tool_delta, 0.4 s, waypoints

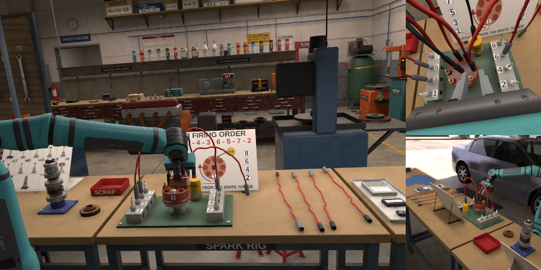R -105 414 1145, 3 75 66, 100 0 -5, 25. Base. Camera 598, -2 22 97, 100 7 0

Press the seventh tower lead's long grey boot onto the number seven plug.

R493541481519487474511 B500500500
